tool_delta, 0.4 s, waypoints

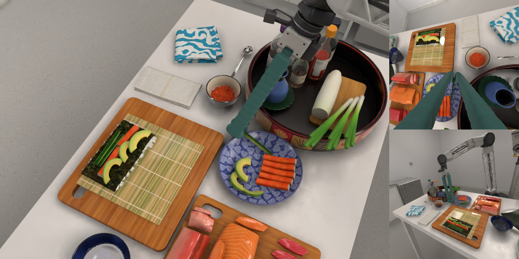R 115 852 566, -36 92 -17, 48 34 81, 7. Camera 904, 0 84 54, 100 0 0

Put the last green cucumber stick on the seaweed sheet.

R501498496499500500501
